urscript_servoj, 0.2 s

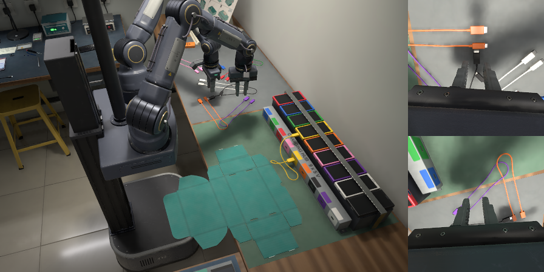R joints -52 58 -39 87 18 54 114, 483 6 142, 0 0 -100, -98 18 0, 23. L joints 20 43 29 117 -62 46 -121, 401 173 69, -1 -1 -100, -6 100 -1, 27. Torso joints 553. Base. Camera 20 -1013 998, 19 68 -71, 96 -29 -2
servoj([-0.9046, 1.0041, -0.6857, 1.5142, 0.3065, 0.9339, 1.9854]) # right
rq_move(202) # right
servoj([0.3422, 0.7428, 0.5064, 2.0389, -1.0740, 0.7948, -2.1108]) # left
rq_move(193) # left
set_torso([0.553])
set_base([0.000, 0.000, 0.0000])

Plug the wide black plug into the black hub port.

servoj([0.3391, 0.7452, 0.5024, 2.0419, -1.0809, 0.7886, -2.1021]) # left
